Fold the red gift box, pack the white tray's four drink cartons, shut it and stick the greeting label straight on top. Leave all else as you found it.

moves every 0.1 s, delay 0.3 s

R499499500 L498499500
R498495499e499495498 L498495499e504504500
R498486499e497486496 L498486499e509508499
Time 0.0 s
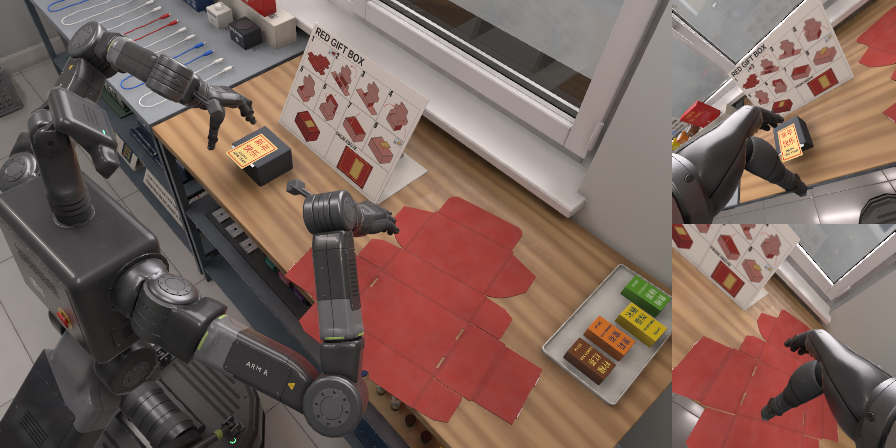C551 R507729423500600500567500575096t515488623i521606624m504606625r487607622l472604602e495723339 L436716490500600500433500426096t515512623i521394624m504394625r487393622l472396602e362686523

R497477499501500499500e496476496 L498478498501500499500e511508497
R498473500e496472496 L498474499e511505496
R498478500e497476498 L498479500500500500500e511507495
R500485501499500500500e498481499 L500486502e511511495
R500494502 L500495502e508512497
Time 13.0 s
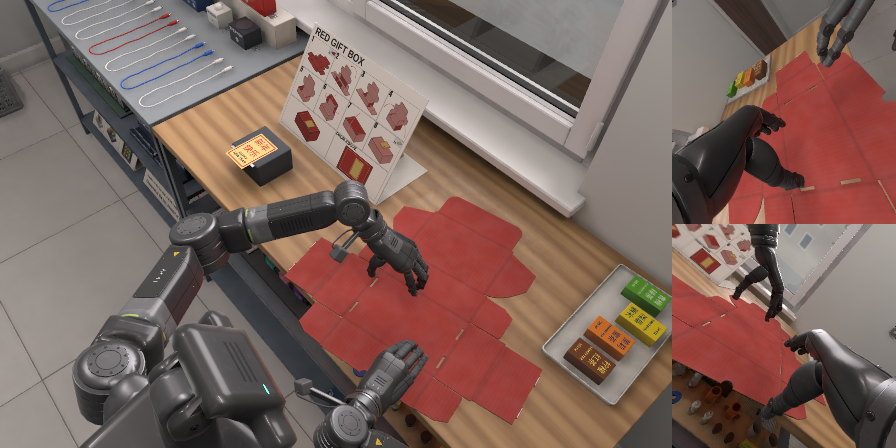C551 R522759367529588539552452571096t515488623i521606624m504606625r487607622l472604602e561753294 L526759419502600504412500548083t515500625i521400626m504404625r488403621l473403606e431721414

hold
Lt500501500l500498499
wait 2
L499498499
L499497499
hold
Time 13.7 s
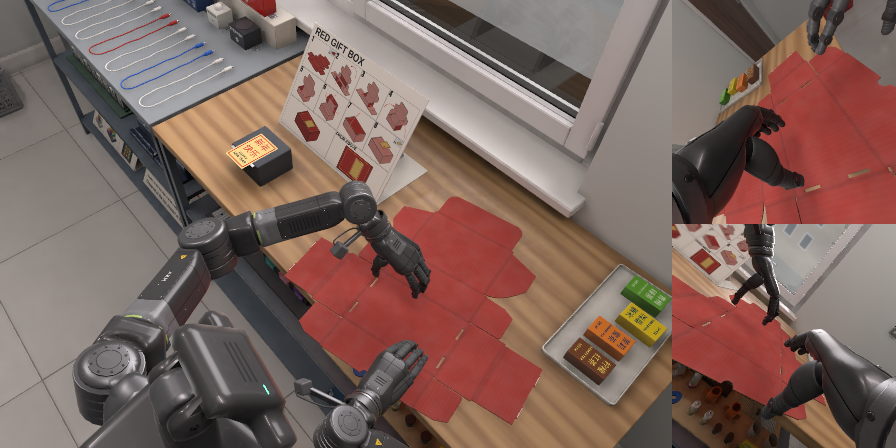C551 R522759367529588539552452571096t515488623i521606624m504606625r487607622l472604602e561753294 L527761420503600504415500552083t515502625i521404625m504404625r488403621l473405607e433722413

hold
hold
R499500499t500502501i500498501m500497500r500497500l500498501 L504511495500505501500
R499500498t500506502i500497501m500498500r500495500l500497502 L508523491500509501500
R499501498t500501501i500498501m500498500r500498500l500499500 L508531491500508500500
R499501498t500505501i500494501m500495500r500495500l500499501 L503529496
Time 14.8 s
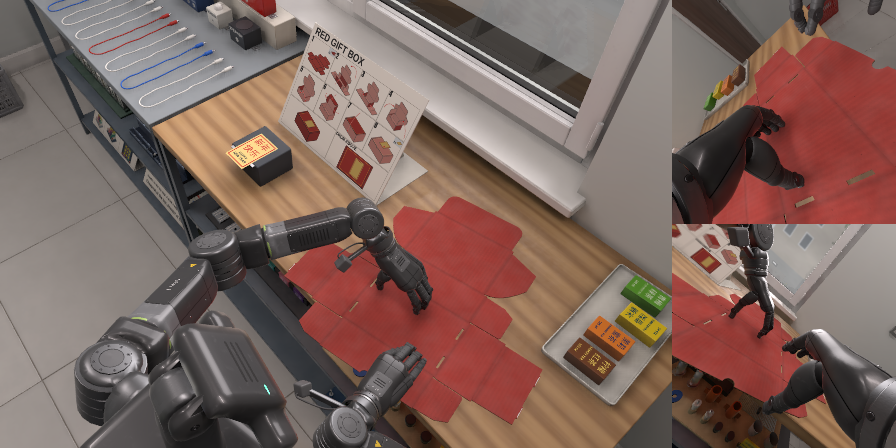C551 R521760366529588539552452571086t515496625i521595627m504599625r488599622l472599605e561754294 L529774417503600504419500559083t515502625i521404625m504404625r488403621l473405607e437729410

R500502499500501500500t500512501i500501500m500497500r500498500 L498513500t500498500i501500500
R500503500t500501500i500503499r500498500l500498501 Lt500497500m499497501
R500503500t500502500i500497499m500495500r500495500l500497501 Lm499496501
R500502500t500500499i500494499m500495500r500495500 Lt500496500
R500502499i500495498m500495500r500495500l500496501
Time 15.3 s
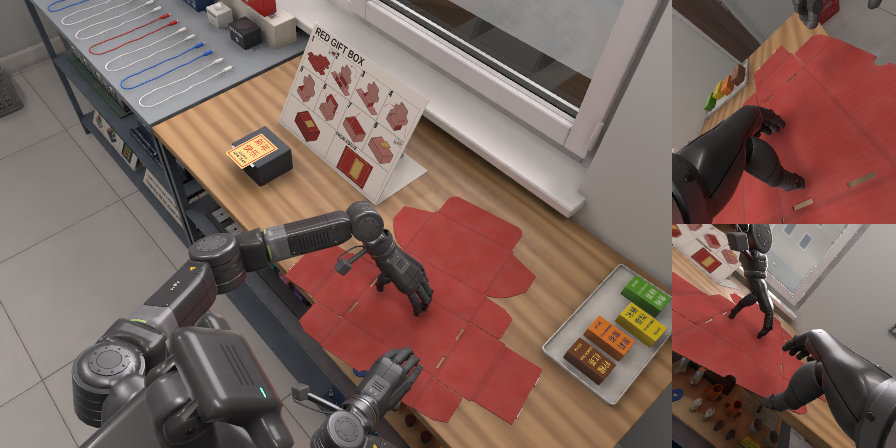C551 R521761365529587539552451570077t515504625i521597627m504595625r488595622l473593608e560754293 L530775417504600504419501559084t515505624i521404625m504406625r488403621l473405607e438729409

R500503499t500503500i500493499m500495500r500495500 Lt500495501m499495501
R500504500t500504500i500496500m500495500r500495500l500496500 Lt500495501i501500501
R500504500t500505500i500495500m500495500r500495500 Lm499495501
R501504500i500495500m500495500r500495500l500496500 Lt500494501m499494501
R501505500t500504500m500495500r500496500 L499513500500501502500
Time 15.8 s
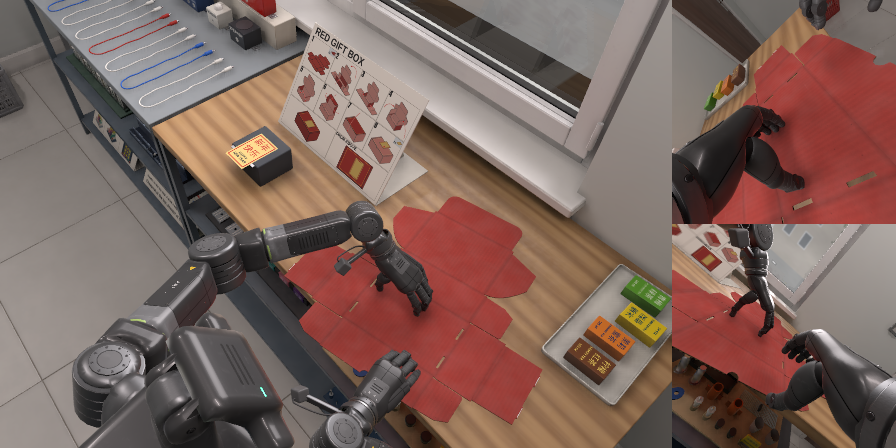C551 R520763365529587539552451570065t515506625i521587625m504586625r488586622l473587609e560755292 L530775417505600504419501559084t515504624i521404625m504406625r488403621l473405607e437729410

R501507501t500504500i500495500m500495500r500495500l500496500
R502512502t500504500i500495500m500496500l500497500
R503517504t500504500e501500492 Lt499494502
R502524504t500507500i500497500m500498500e501502491 Li502501500m499494501
R501527504t500501500m499500500e499503491 Lt499493501i502501499
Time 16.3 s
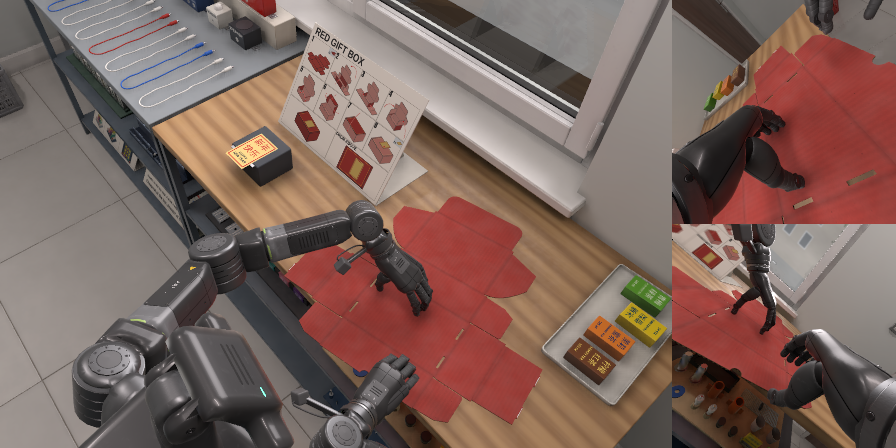C551 R520766365529587539552451570052t515513624i521580625m504579625r488579622l473581609e560756290 L530775417505600504420501560084t516504624i521404626m504405625r488403621l473404607e438729409

R501521503t500505500i500496500m500499500 Lt499496501i501499500m499497501
R501509502t500499500i501500500m500501500 Lt499493501i500501501m500500501
Lt500487501i499505501m500502500
Ri500502500 Lt500485501i499507501m500503500
Lt500481501i499508501m500504500
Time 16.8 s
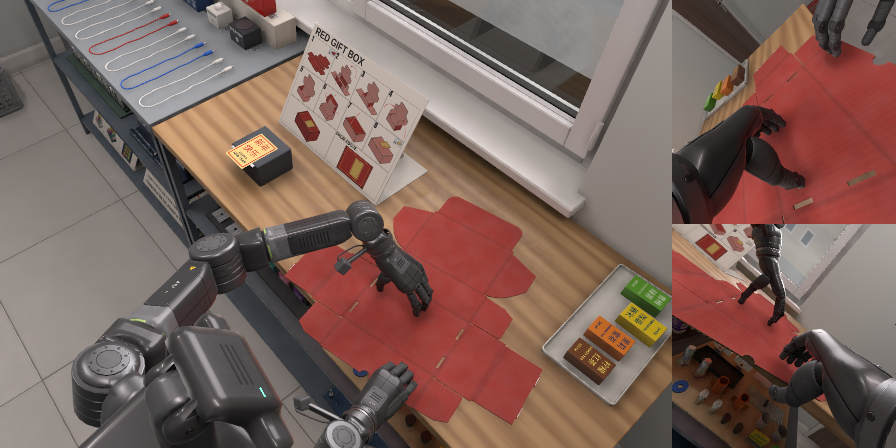C551 R521775366529587539552451570043t515518624i521576625m504577625r488578622l473581609e559757287 L530774417504600504420501560084t516504625i522403626m504405625r488403621l473404607e438729409

Lt500483501i499507501m500503500
Lt500485501
R502500502 Lt500488501i499505500m500501500
Lt500491501i499504501m500500501
Lt500494501m500499501
Lt500495500i499502500
Lt500496500m500498500
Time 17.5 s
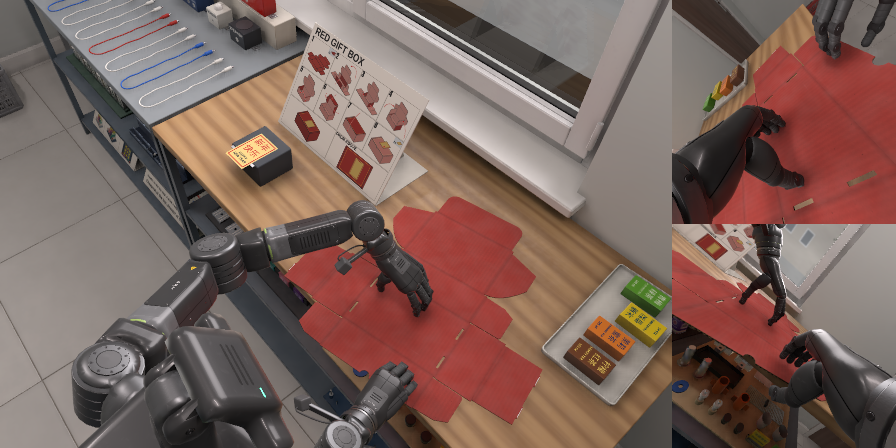C551 R521775366529587539552451570046t515516624i521578625m504578625r488578622l473581609e559757287 L530774417504600504420500560082t515502625i521404626m504407625r488403621l472404607e438729409

hold
R502500503 Lt500497500
R504500506 Lt500497501
R507499509 Lt500498501
R508499510
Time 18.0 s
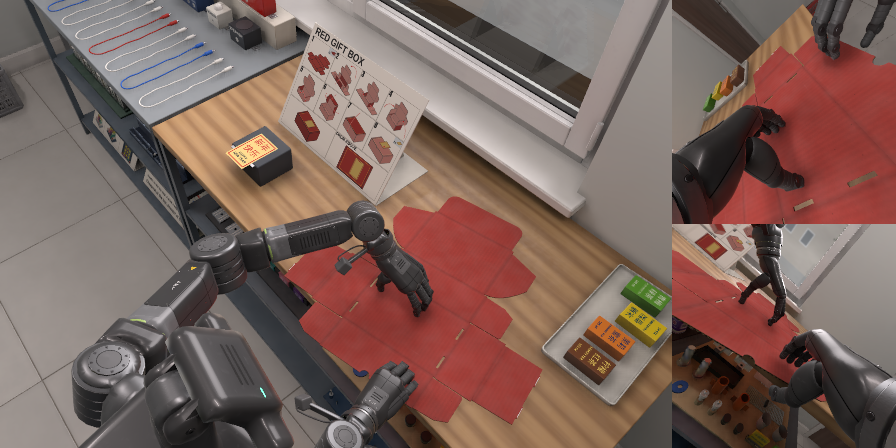C551 R521775366529587539552451570046t515516624i521578625m504578625r488578622l473581609e560757287 L530775417504600504420501560082t515503624i521404625m504407625r488403621l472404607e438729409

R506494509m500499500l500499500 Li500501500
R503485506
R503476504t500502500i500499500r500495500l500495500e504492510 Lt500498500
R504473505t501511499i500495500m500498500r500494500l500494500e505490512
R505475507t501521497i500491499m500496499e505490512
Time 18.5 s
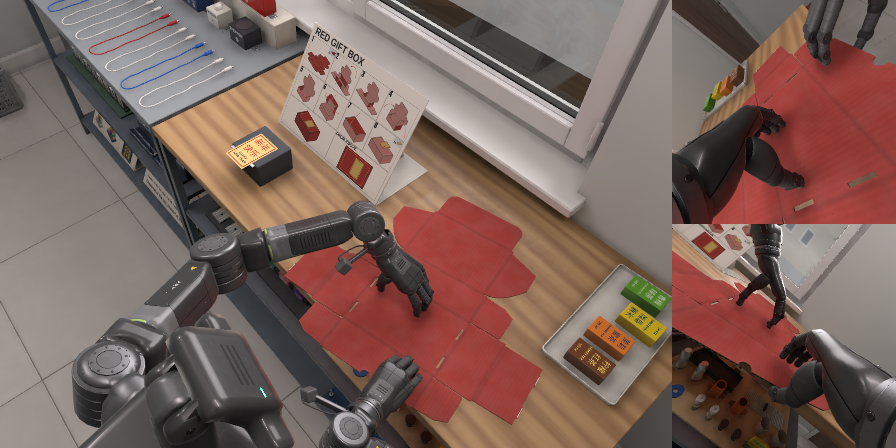C551 R524774370529587539552452570048t515515625i521578625m504578625r488578622l473580609e560756288 L530775417504600504420501560082t515503624i521404625m504407625r488403621l472404607e438729409

R506478509t502534492i500486497m500493498e504491510
R508482510i500489497e504492509 Lm500497501
R508486511t503526491i500491498m500495499
R509488513500500501500t502509497i500499500m500499500
R512486517499500502500t502511496i500494499m500493499r500495500l500496500
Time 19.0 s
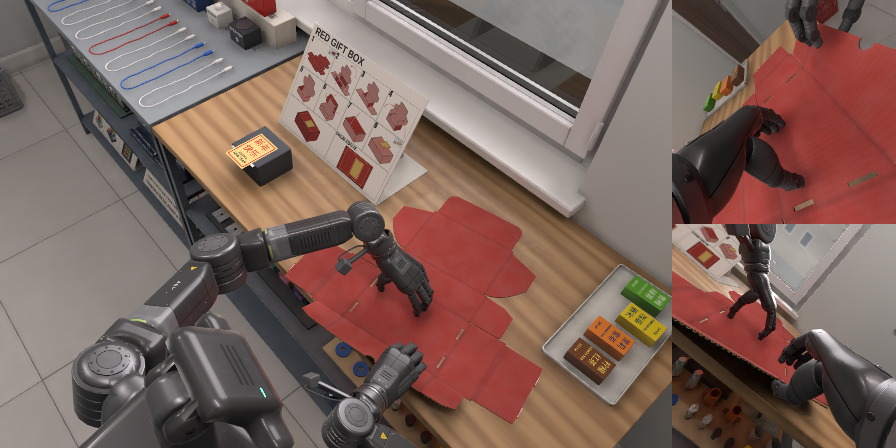C551 R525763372529587539552452570022t515531622i521566624m504572624r488572622l473574609e562752292 L530775417504600504420501560082t515503624i521404625m504407625r488403621l472404607e438729409

R517487523497500503500t501508498m500493500r500491500l500491500
R523490530495500504500t501505499i500496500m500495500e506485512
R526498535494500504500t499481506i500510504m500503503r499500500l501500500e505485511
R527507535495500504500t499478506i500512504m500504502r500503500l500503500e503489509
R524517532495500504500t499479504i500509502
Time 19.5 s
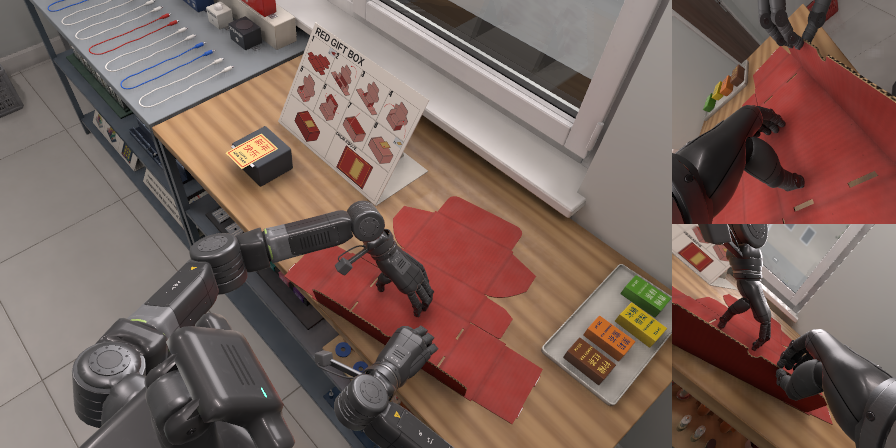C551 R532757381526590535554456572003t516542620i521558622m504563623r488565622l472567609e564747297 L530775417504600504420501560082t515503624i521404625m504407625r488403621l472404607e438729409

R522524527495500503500t499488501i500502500m500501500
R512513515495500503500
R499490498495500504500t500499500
R489468485494500505500t500502500
R484459479493500506500t500505500e504481514
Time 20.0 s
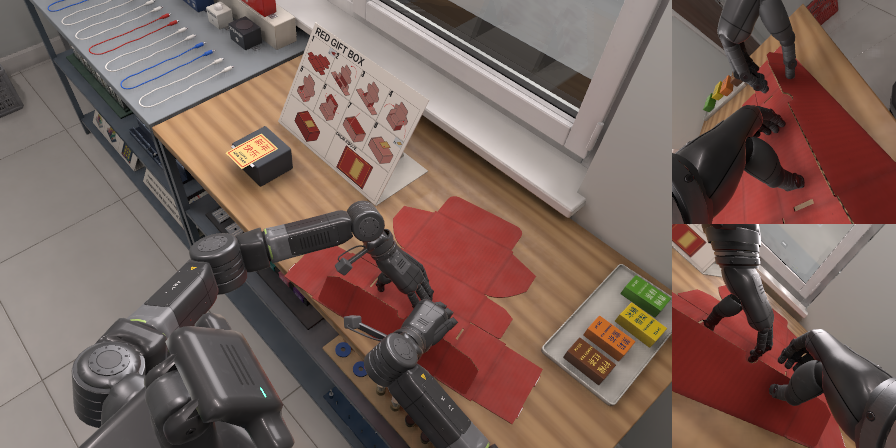C551 R541763394521594528556465575034t515518625i521568626m504567625r488568622l472570609e565744300 L530775417504600504420501560082t515503624i521404625m504407625r488403621l472404607e438729409

R486467473492499506500t500505499i500502500m500503500r500502500l500503500
R490482465493498505500t500505499
R497496461494497504500t500501499i500504500m500505500r500505500l500505500
R504502464495496503500m500503500
R510503470497495502500t500497500i500505500m500505500r500505500l500505500
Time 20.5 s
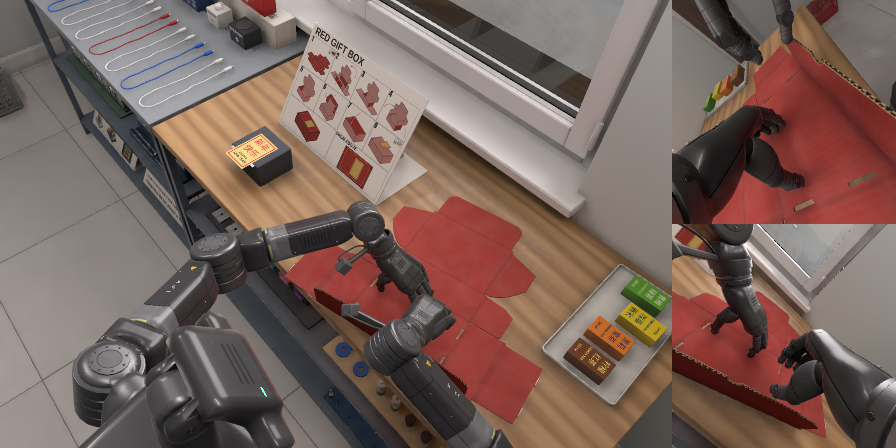C551 R536750385513598518558478578033t515520625i521569626m504569625r488569622l472571609e566739304 L530775417504600504420501560082t515503624i522404625m504407625r488403621l472404607e438729409

R513503474498495501500m500503500
R515504476498495501500t500496500i500504500m500504500r500504500l500504500
R516504478498496501500i500503500m500503500r500503500l500503500
R518505480499496500500t500496500i500504500m500504500r500504500l500504500
R518505481499496500500t500496500i500504500m500504500r500504500l500504500
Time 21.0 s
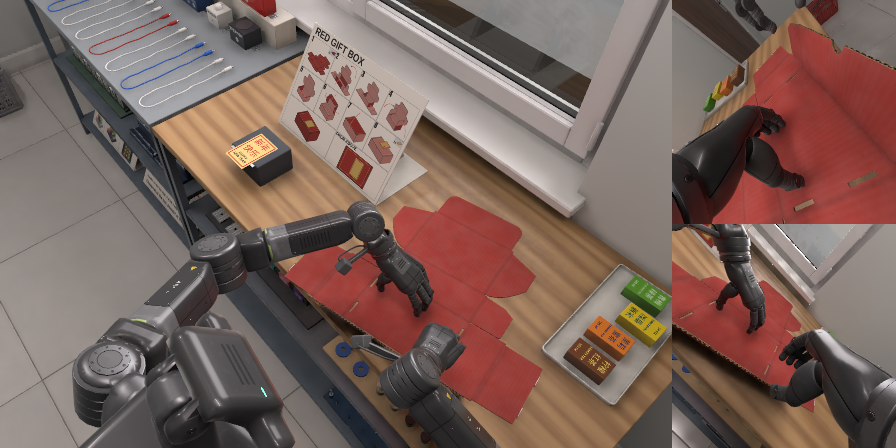C551 R540751368508599513552485584042t515518625i521575626m504575625r488576622l472578609e572739288 L530775417504600504420501560082t515503624i522404625m504407625r488403621l472404607e438729409

R519506482500495500500t500496500i500504500m500504500r500504500e508489460
R519506483500495501500t500496500i500504500m500504500r500504500l500504500e507487459
R516505487
R509502493500498500500
hold
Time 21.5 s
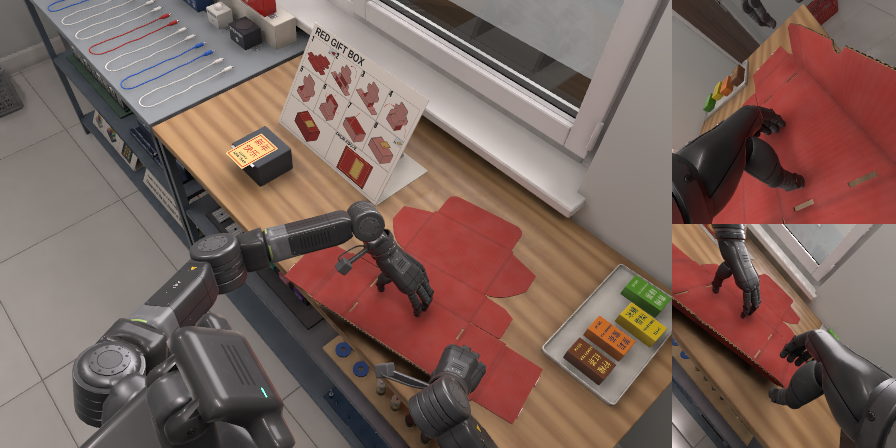C551 R548753360507599513547485587052t514513625i521581626m504581625r488581622l472583609e576736274 L530775417504600504420501560082t515503624i522404625m504407625r488403621l472404607e438729409

hold
hold
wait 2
R499501502
hold
hold
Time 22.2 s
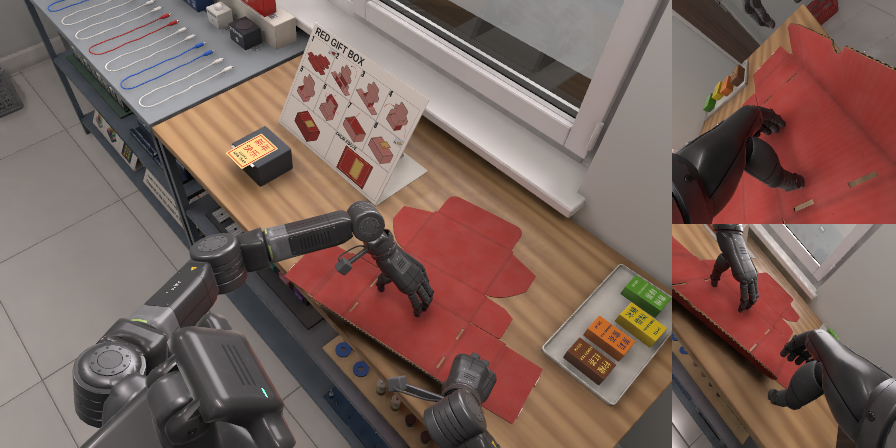C551 R551754357507599513544485588056t514511625i521583626m504583625r488583622l472586609e577734265 L530775417504600504420501560082t515503624i522404625m504407625r488403621l472404607e438729409

hold
R503514504501500499500
R506527507503500498500
R510535512504500498500
R512531516505500498500t501502500i500498500m500498500r500498500l501498500
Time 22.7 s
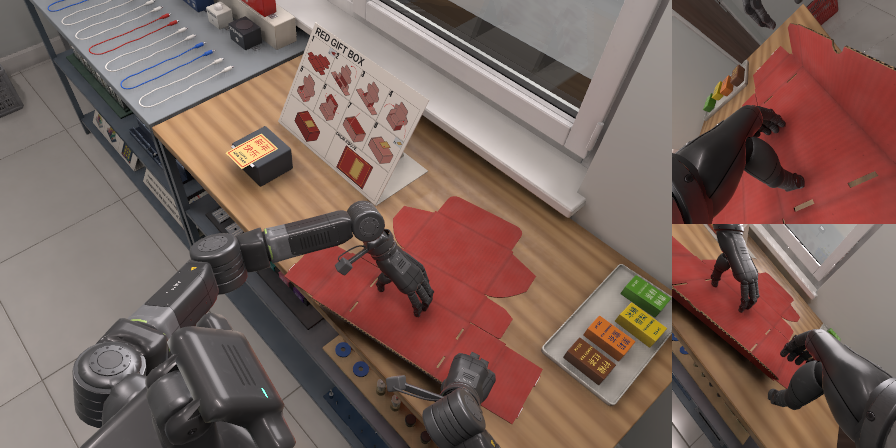C551 R551754357507599513544485588056t514511625i521583626m504583625r488583622l472586609e577734265 L530775417504600504420501560082t515503624i522404625m504407625r488403621l472404607e438729409

R511521518t501505500m500499500l501497500
R510511519501499499500t500503500m500498500l500499500
R512500524500495500500t500504500i500498500r500497500l500497500
R514495530500490500500t501512498i500493499m500496499r500495500l500495500
R514493534498486501500t500499500i500496500m500495500r500496500l500497500
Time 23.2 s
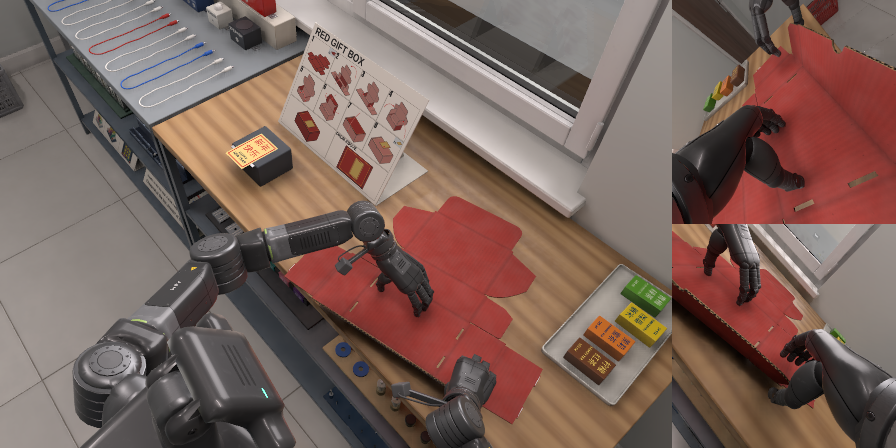C551 R555768364509598519544479587052t515514625i521581626m504582625r488581622l473583609e574740263 L530775417504600504420501560082t515503624i521404625m504407625r488403621l472404607e438729409

R509495536495484502500t500506499i500497500m500498500r500496500l500496500
R501497535491484502500t501515497i500494499m500497499e504488537
R492499532488484503500t501520496i500493499
R485499529486485503500t502525493i500489498m500495499
R479500526485485502500t501514496i500494499m500497500
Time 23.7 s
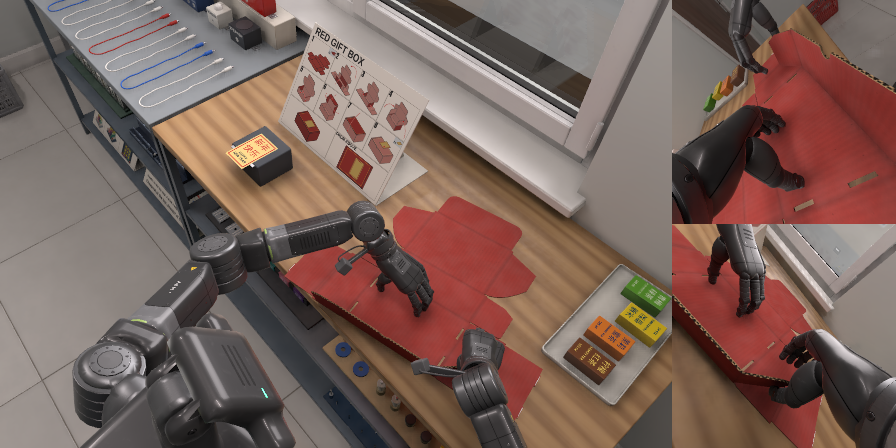C551 R560766378504599515527484595044t515518624i521576625m504577625r488576622l473578610e575738272 L530775417504600504420501560082t515503624i521404625m504407625r488403621l472404607e438729409

R474500520486485501500t501514496i500490498m500491499r500498500l500498500
R470500515487485500500t500505499i500494499r500496500l500496500
R466502510489489500500t498477506i500506502m500499501
R462504506492494500500t498470508i500510503m500503502
R462508499495498500500t499469506
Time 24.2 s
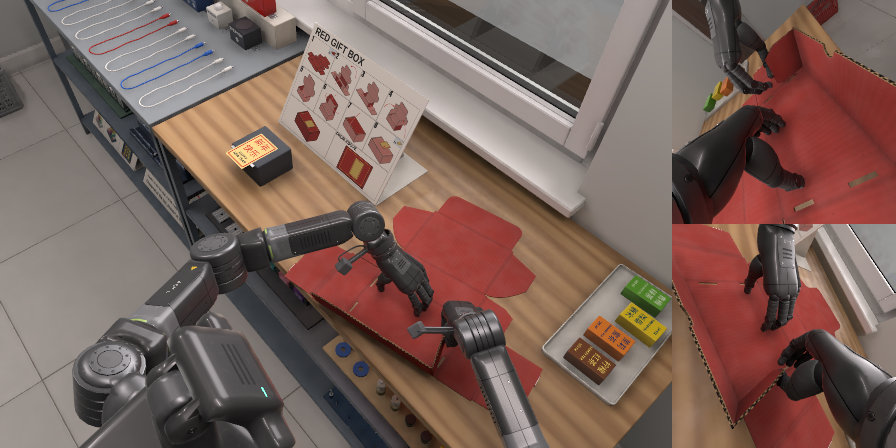C551 R550766389500600491500509600003t516546618i521560623m504567623r488573622l473575609e573732297 L530775417504600504420501560082t515503624i522404625m504407625r488403621l472404607e438729409

R469507495499500500500t501480502i500504501m500502501r500501500l500501500
R495499498505500500500t502487500i500503500m500502500r500502500l500502500
R522487502510500501500t503494500m500502500
R539477497511500501500t502497499i500503500m500504500r500503500l500503500
R539473486508500501500t501494499i500503500m500504500r500505500l500505500e517487468
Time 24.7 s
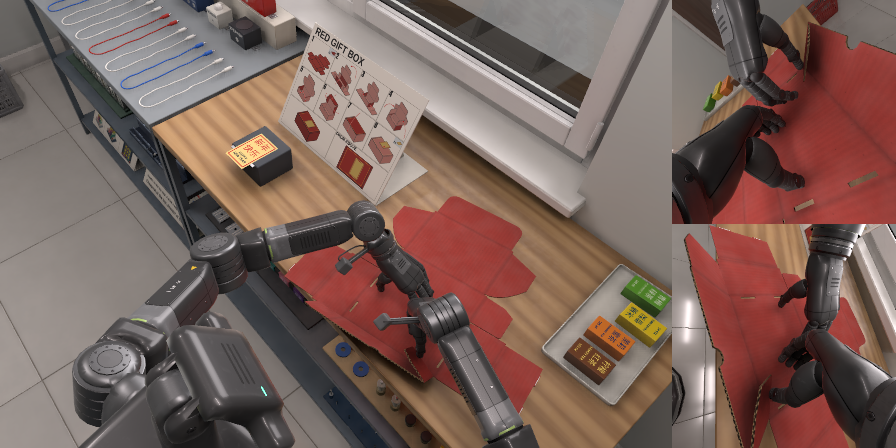C551 R536768389501599485494515599046t514510626i521571626m504571625r488572622l472574610e569734303 L530775417504600504420501560082t515503624i522404625m504407625r488403621l472404607e438729409

R530468476505500501500t500509499i500497499m500501499r500504500
R520465473505500500500t499508500i500505500m500505500r500505500l500505500
R518471476505498500500i500506500
R522481483507495500500t500501499i500508500m500505500r500503500l500503500
R530491497508490499500t500499500m500503500r500503500l500502500
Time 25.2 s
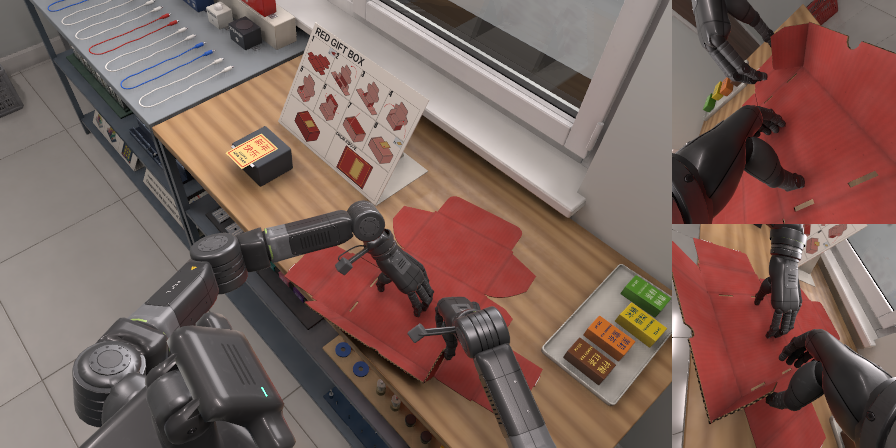C551 R550757385500600497494503600049t515510625i521572625m504575625r488577622l472579610e575730292 L530775417504600504420501560083t516503624i522404625m504407625r488403621l472404607e438729409

R534497508509486499500t500498500i500502500m500502500l500502500
R535499516509483498500t500498500i500502500m500502500r500502500l500502500
R533501518509482498500t500498500i500502500m500502500r500502500l500502500
R529501520510482498500
R526502522511483499500
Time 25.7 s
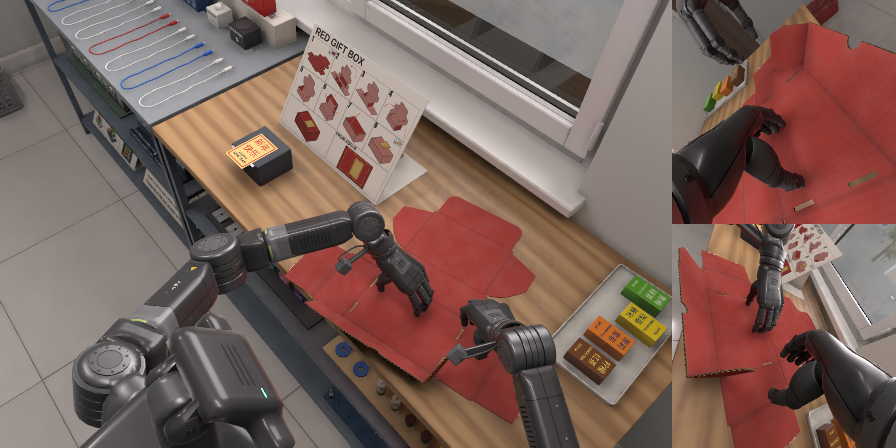C551 R565750382500599512477489597054t515512624i521581625m504581625r488582622l472584610e579727281 L530775417504600504420501560083t515503624i522404625m504407625r488403621l472404607e438729409

R523506522512484499500
R521511522513484500500
R519517521513485501500
R519522520514485501500
R518526519514486502500
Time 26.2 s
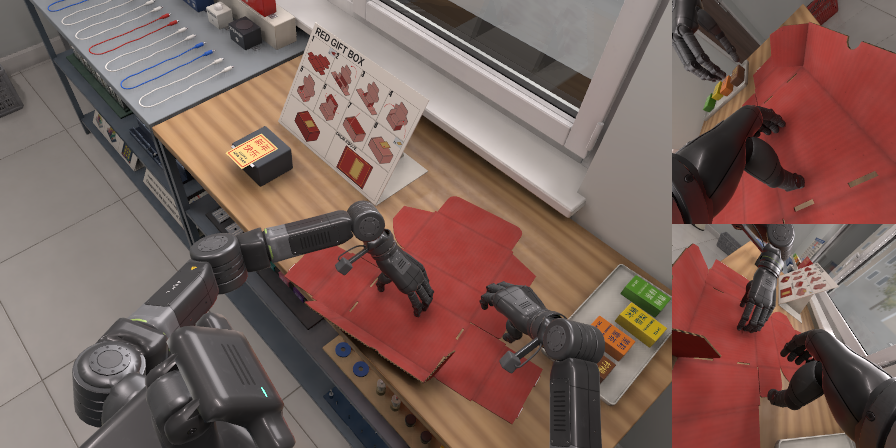C551 R577752393496596529451473583057t515511624i521583625m504583625r488584622l472586610e576731288 L530775417504600504420501560083t515503624i522404625m504407625r488403621l472404607e438729409

R516527517514487502500
R510519511510492502500
hold
hold
hold
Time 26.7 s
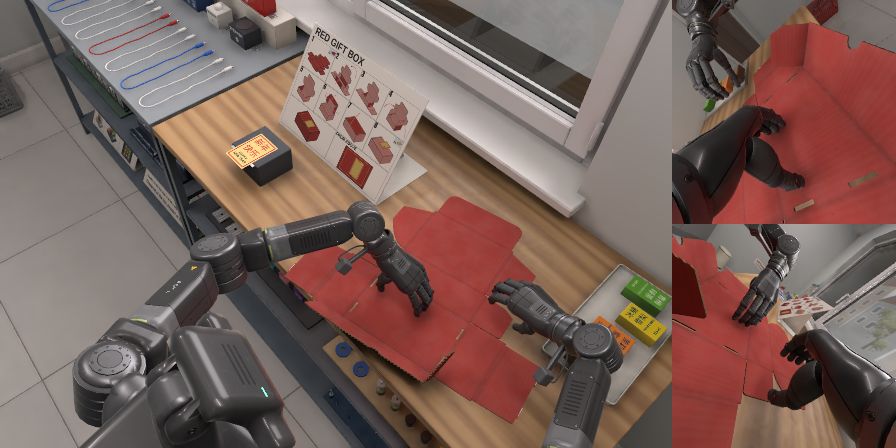C551 R583762401484588546438455564057t515511624i521583625m504583625r488584622l472586610e570735299 L530775417504600504420501560083t516503624i522404625m504407625r488403621l472404607e438729409

hold
hold
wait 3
R501510499502500500500
R502520499503500501500
R500524500503500501500
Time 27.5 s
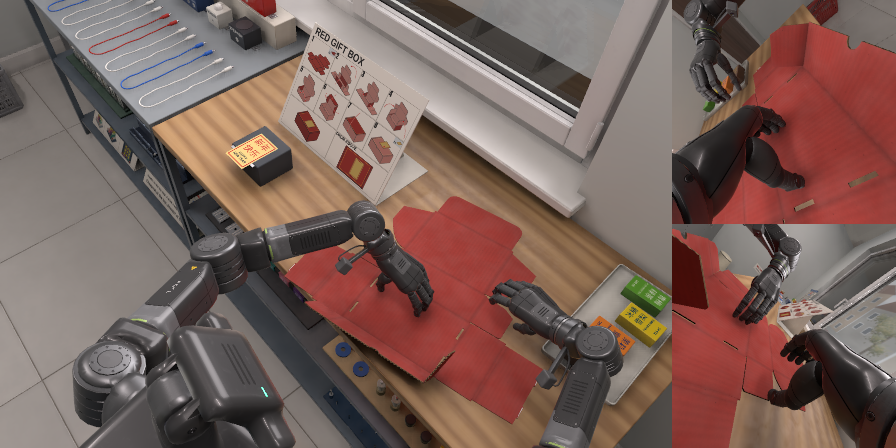C551 R584763402484587547437454563057t515511624i521583625m504583625r488584622l472586610e569736302 L530775417504600504420501560083t516503624i522404625m504407625r488403621l472404607e438729409

R498517503
R494510505
R492504506
R488502509
R486501511
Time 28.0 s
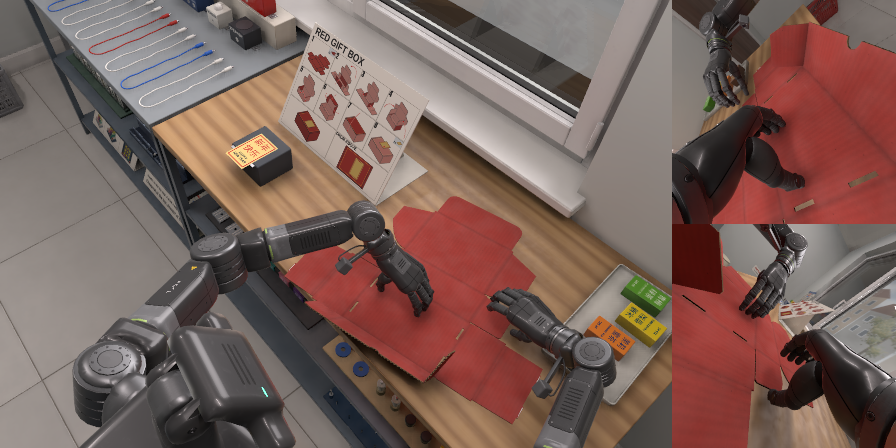C551 R584771402483585551438451561056t515511624i521583625m504583625r488584622l472586610e567739302 L530775417504600504420501560083t516503624i522404625m504407625r488403621l472404607e438729409

R488501509t502499500
R492500506
R495497504
R496491504t504506500e503496499
R494483505t505508500
